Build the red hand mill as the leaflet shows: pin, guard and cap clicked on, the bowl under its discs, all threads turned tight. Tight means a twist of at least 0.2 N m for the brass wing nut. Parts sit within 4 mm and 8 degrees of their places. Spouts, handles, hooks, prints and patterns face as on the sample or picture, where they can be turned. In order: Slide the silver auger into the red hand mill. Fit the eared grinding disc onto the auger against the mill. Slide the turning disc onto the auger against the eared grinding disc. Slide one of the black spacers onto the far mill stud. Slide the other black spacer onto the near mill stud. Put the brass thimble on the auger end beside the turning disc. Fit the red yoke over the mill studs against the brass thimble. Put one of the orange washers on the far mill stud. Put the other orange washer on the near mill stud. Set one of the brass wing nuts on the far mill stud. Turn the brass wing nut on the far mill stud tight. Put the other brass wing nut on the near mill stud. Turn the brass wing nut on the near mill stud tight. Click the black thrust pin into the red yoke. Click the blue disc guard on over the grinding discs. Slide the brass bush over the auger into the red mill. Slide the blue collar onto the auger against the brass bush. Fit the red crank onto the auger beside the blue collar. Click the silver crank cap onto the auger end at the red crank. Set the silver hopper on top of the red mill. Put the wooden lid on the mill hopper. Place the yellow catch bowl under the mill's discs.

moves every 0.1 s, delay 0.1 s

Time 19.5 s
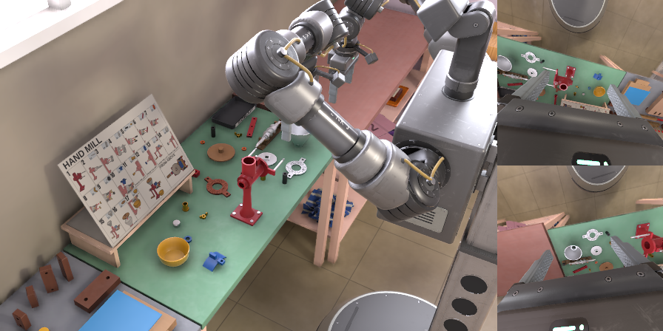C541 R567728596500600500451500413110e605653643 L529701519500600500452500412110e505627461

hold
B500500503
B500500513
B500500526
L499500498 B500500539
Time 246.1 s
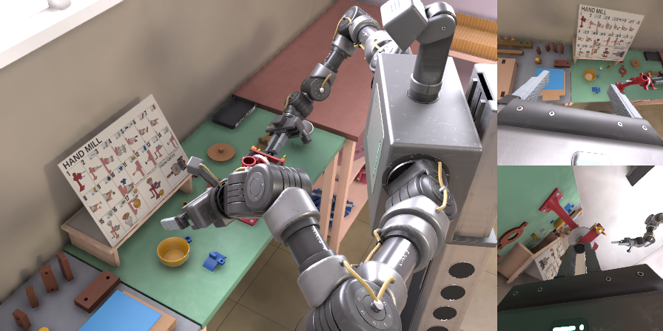C541 R517769575457517411574450455018e586708659 L469699447445566552568500573110e534665358

R498500497
R498500496
R498500496
R500500500
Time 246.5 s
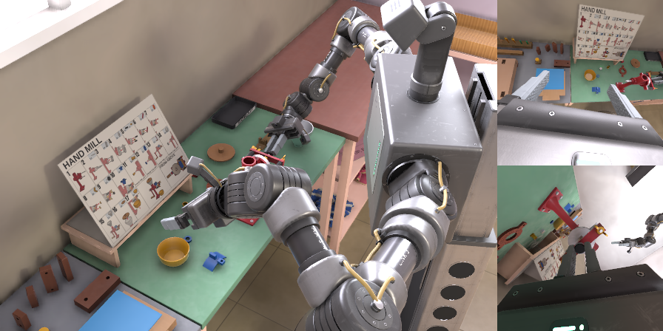C541 R516769575457517411574450455018e586708659 L469699447445566552568500573110e534665358

hold
hold
hold
hold
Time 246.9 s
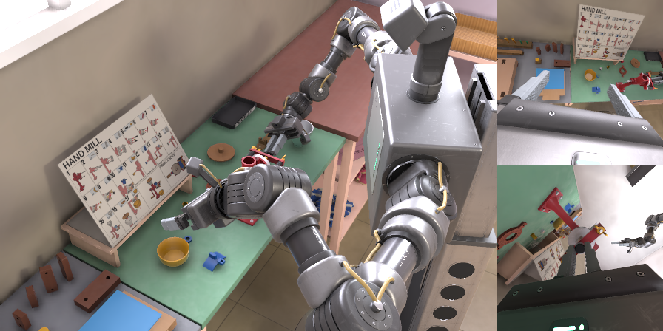C541 R516769575457517411574450455018e586708659 L469699447445566552568500573110e534665358

hold
hold
R499498499
R498498497
R499498497
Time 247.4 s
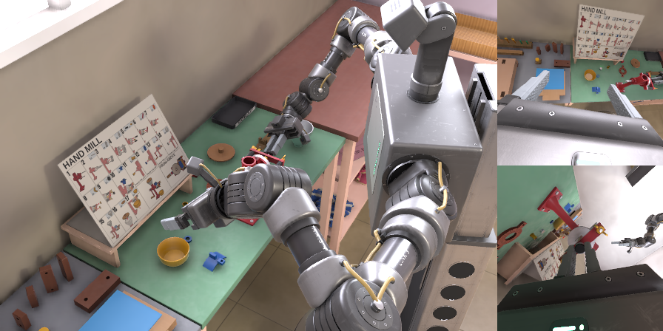C541 R516769574457517411574450455018e586708659 L469699447445566552568500573110e534665358

R500499497
R501500497
hold
R501501497
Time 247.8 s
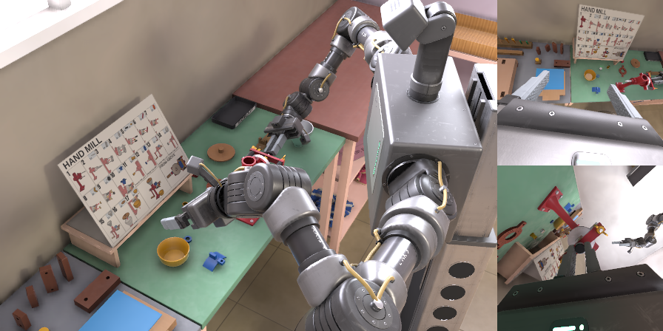C541 R516769574457517411574450454018e586708659 L469699447445566552568500573110e534665358

R501502498
R500502498
R499503499
R498502499
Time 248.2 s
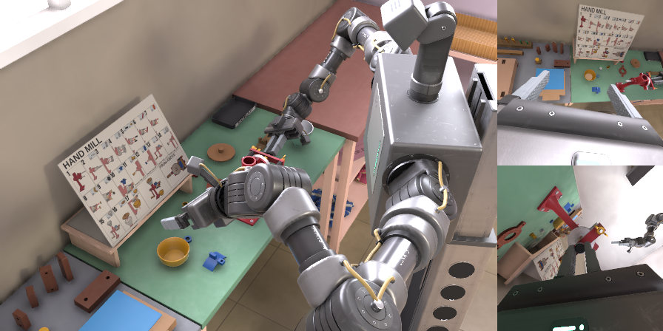C541 R516769574457516411574450455018e586709659 L469699447445566552568500573110e534665358

R498501500
R498500500
R498499500
R498498499
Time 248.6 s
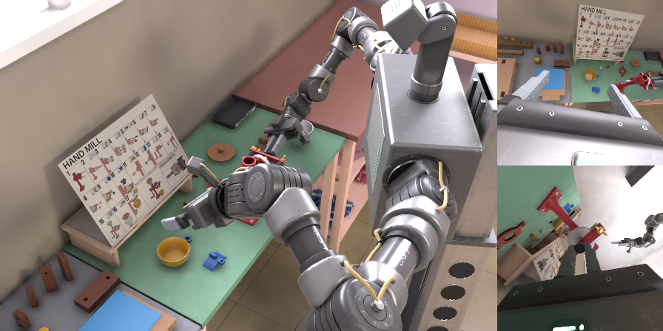C541 R516769574458517411574450455018e585709658 L469699447445566552568500573110e534665358

R499498499
R499499499
R499500499
hold
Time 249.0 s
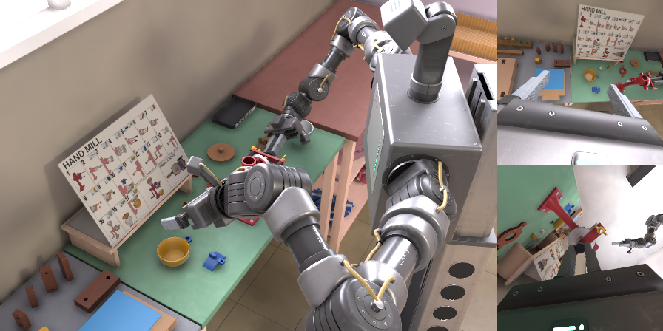C541 R516769574458517411574450455018e586708659 L469699447445566552568500573110e534665358

hold
R498500497
R497500495
R496500494
R496500492
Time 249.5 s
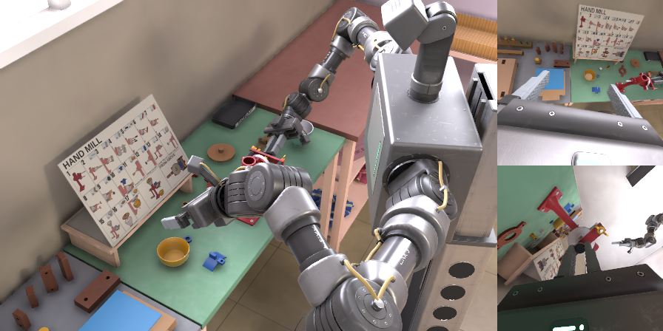C541 R516769574457517411574450455018e585709658 L469698448445566552569500573110e534665358

R495500491
R495500490
R494500489
R493500488
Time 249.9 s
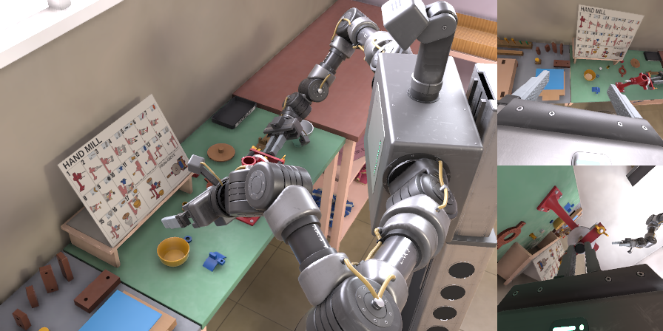C541 R516769573457517411574450455018e585709658 L470698448445566552569500573110e534665358

R492500486
R491500484
L498502496
hold
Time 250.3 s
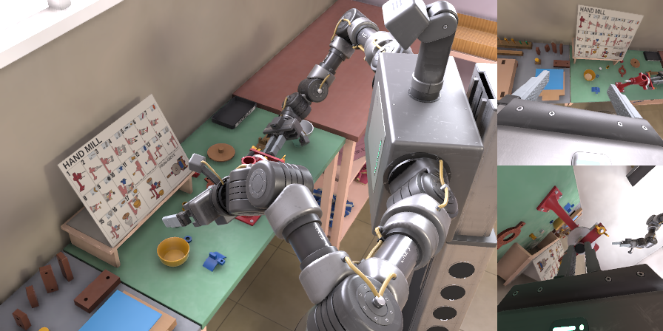C541 R515769573457517411574450455018e585709658 L470698448445566552569500573110e534665358

hold
hold
R491500485
R491500484 L497502498
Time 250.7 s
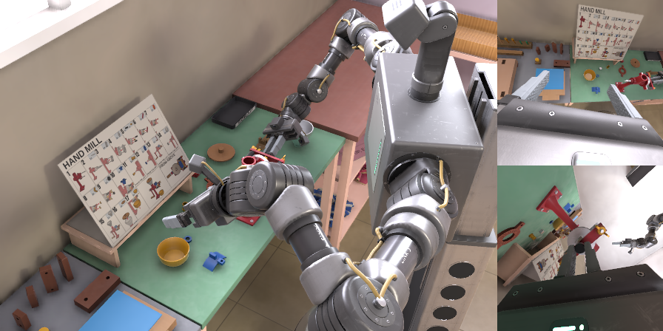C541 R515769573457517411574450455018e584709658 L470698448445566552569500573110e534665357

R490500483
R490500483
R490500483 L497502496
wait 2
R492500486
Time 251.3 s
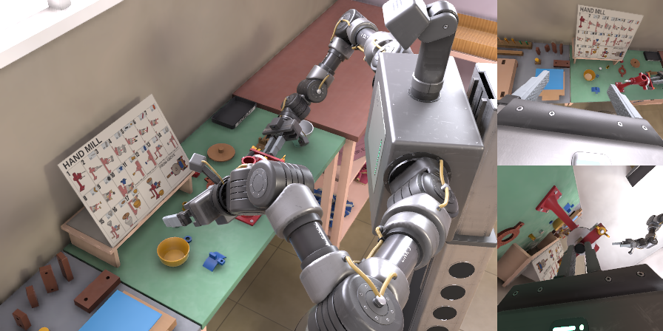C541 R515769572458517411574450455018e584710658 L470698448445566552569500573110e534665358

R493500489
R495500492
R496500494
R498500497
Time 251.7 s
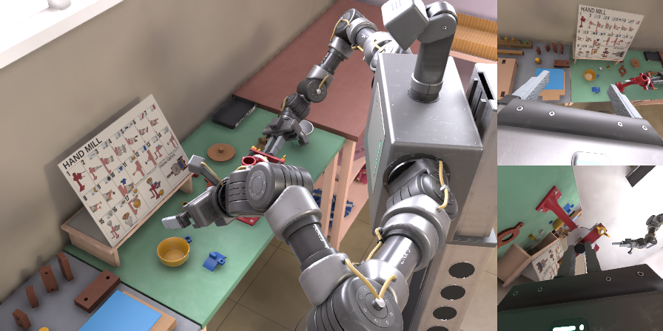C541 R515769572458517411574450455018e584710658 L470698447445566552568500573110e534665358

R499500499
R499500500 L499501500
hold
R500500500
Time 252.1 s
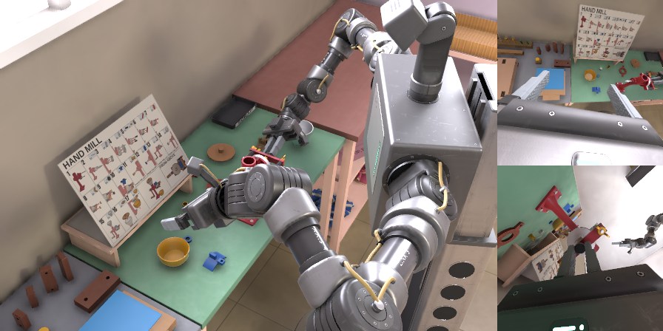C541 R515769572458517411574450455018e584709658 L469699447445566552568500573110e534665358

R500500501
R501500502
hold
hold
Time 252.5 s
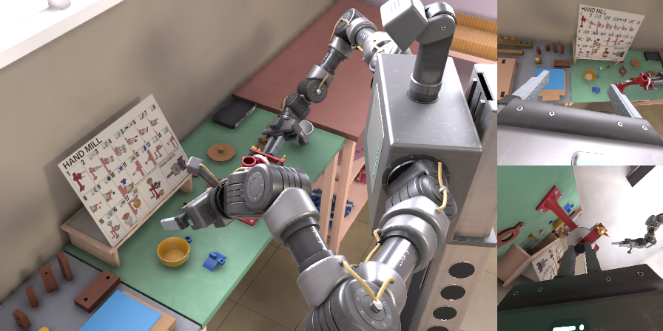C541 R515769572458517411574450455018e584710658 L469699447445566552568500573110e534665358

hold
hold
L501499499
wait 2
R500500500 L500500501
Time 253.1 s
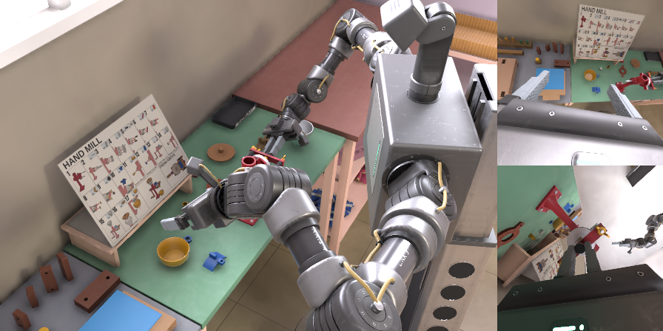C541 R515769572458517411574450455018e584710658 L469699447445566552568500573110e534665358

hold
hold
hold
R501500501500500500514
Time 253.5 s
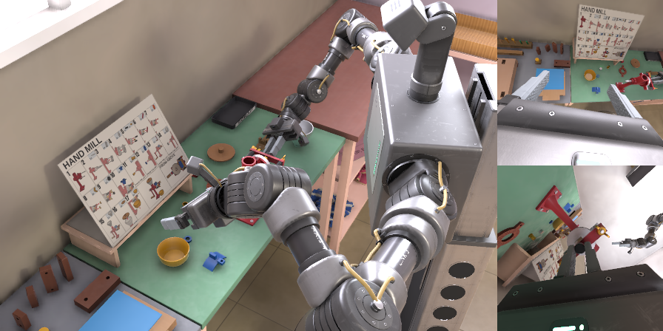C541 R515769572457517411574450455018e584710658 L469699447445566552568500573110e534665358

hold
hold
hold
hold
